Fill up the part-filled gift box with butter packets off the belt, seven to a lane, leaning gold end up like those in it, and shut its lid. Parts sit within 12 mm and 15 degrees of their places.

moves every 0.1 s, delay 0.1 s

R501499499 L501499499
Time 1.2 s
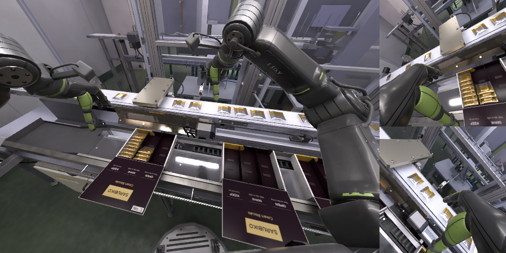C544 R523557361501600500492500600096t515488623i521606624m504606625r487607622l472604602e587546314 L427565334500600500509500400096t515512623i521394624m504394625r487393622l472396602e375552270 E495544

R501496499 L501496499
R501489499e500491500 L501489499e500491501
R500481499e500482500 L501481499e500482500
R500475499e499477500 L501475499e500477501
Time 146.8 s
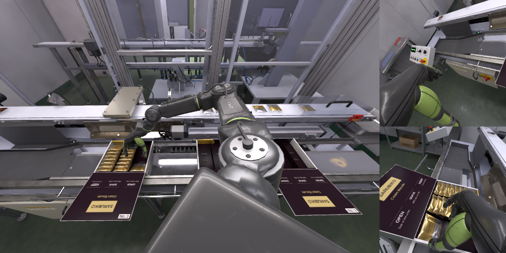C545 R437628337500589455401506512052t515501624i515592626m506544574r490541565l479540559e534565359 L376566240500600500583500444096t515512623i521394624m504394625r487393622l472396602e392555161 E444545

hold
R501492503502507497500t500506500i500495500
R501484507504515493500t500512500i500489500
R505477512506522490500t500512500i500489500
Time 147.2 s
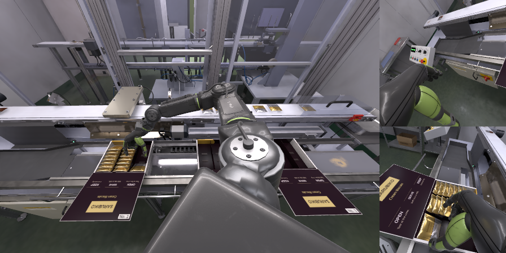C545 R438627337500590456402508516051t515502624i515591626m506544574r490540566l479540559e534564359 L376566240500600500583499444096t515512623i521394624m504394625r487393622l472396602e392555160 E444545

R511474517507529488500t500505500i500495500
R525474524507533488500t500504500i500497500m500500499r500500499l500500499
R539477528507534489500t500501500i500497500m500500501r500500501l500499500
R548479530507535491500t500503500i500496500r500500501
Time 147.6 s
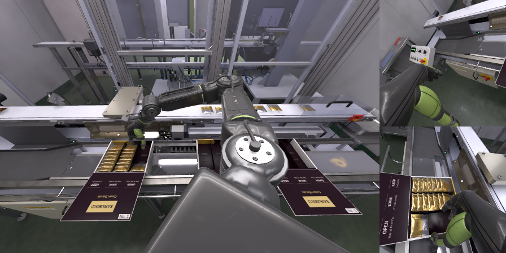C545 R443618345499594465418519554035t515512624i515581626m506544574r490540566l479540559e539557359 L376566240500600500583500444096t515512623i521394624m504394625r487393622l472396602e392555160 E444545

R550481530507535491500m500500501r500500501
R550482530507535490500t500505500i500495500m500500497r500501498l500501499
R550482530507535490500t500501500i500500499m500500499r499500500l500500501
R550483529507534490500i500501500m500500501l500500501
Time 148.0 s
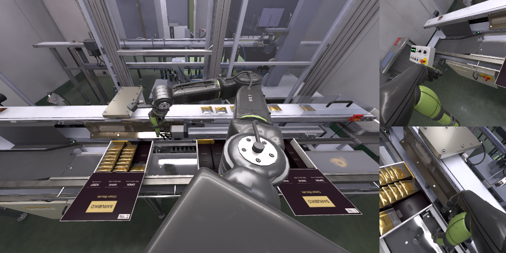C545 R463609359496597476459520589030t515516624i515577626m506544574r490540566l479539559e551554356 L376566240500600500583500444096t515512623i521394624m504394625r487393622l472396602e392555160 E444545

R549485529506534491500t500499500i500502500m500500502r500500501
R548491529505536492500
R546498528503537494500
R544503527503537496500
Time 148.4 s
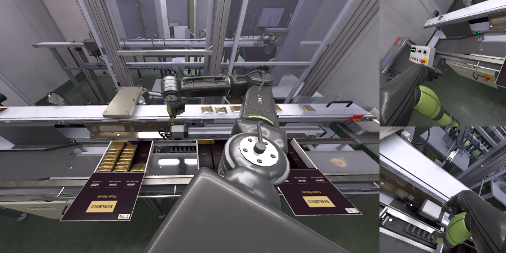C545 R484604372498599487512513598030t515516624i515578626m506543574r490540566l478539560e559553354 L376566240500600500583500444096t515512623i521394624m504394625r487393622l472396602e392555161 E444545

R544505527503537496500
R543505527503537497500
R542504527503537497500
R542504527503537497500
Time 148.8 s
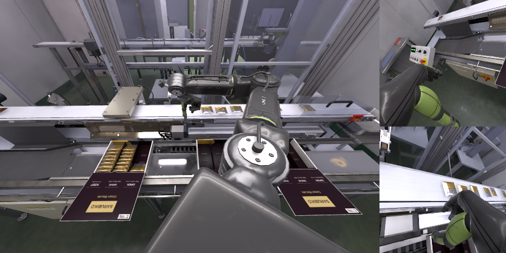C545 R503606384497600493563507577030t515516624i515578625m506544574r490540566l478539560e562553352 L376566240500600500583500444096t515512623i521394624m504394625r487393622l472396602e392555160 E444545

R542505527503537497500
R540508527503537497500
R537512526503536498500
R525517521502528498500e487500506 Le499500500
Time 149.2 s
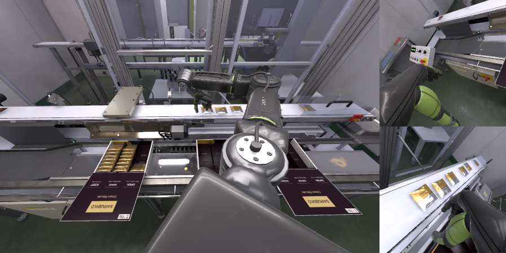C545 R519608395499600498592502538030t515516624i515578625m506544574r490540566l478539560e562554352 L376566240500600500583500444096t515512623i521394624m504394625r487393622l472396602e392555160 E444545

R513520515501519498500e484501508
R503514508501510499500e488501506
hold
R500498499501500500500
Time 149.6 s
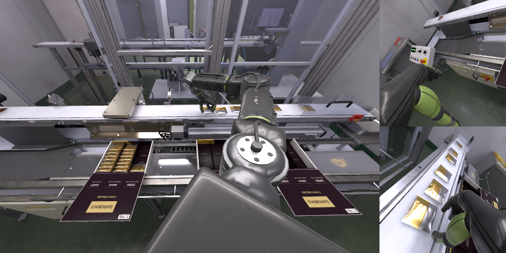C545 R529617404501600500600499500030t515516624i515578625m506544574r490540566l478539560e557554354 L376566240500600500583500444096t515512623i521394624m504394625r487393622l472396602e392556160 E444545

hold
hold
hold
hold
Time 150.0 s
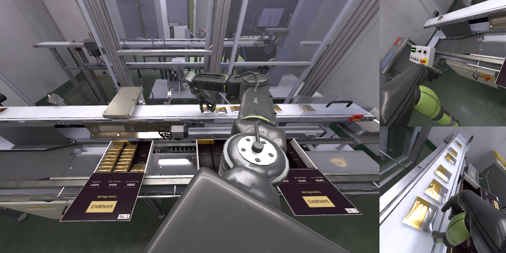C545 R528616404501600500600499500030t515516624i515578625m506544574r490540566l478539560e557554354 L376566240500600500583500444096t515512623i521394624m504394625r487393622l472396602e391556161 E444545

R499498498
hold
R500498498
hold
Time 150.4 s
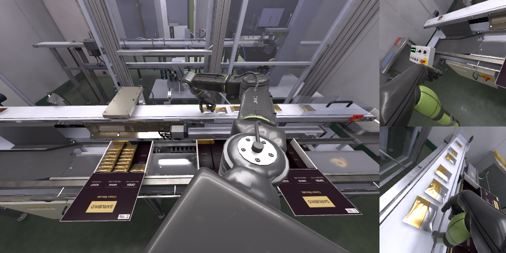C545 R528616404501600500600499500030t515516624i515578625m506544574r490540566l478539560e557554354 L376566240500600500583500444096t515512623i521394624m504394625r487393622l472396602e392556161 E444545

hold
R505502496500495500500
R508505493500491500500
R507505494500493500500
R503505497
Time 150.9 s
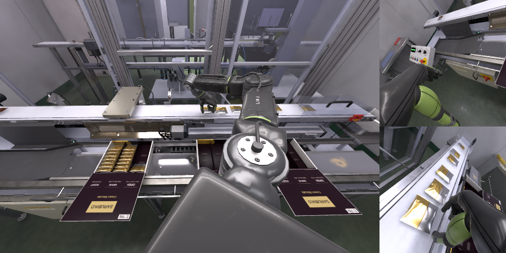C545 R530618403501600500600499507030t515516624i515578625m506544574r490540566l478539560e560554353 L376566240500600500583500444096t515512623i521394624m504394625r487393622l472396602e392556160 E444545

R500505500
R499503502
R499501505500501500500
R499499507500502500500
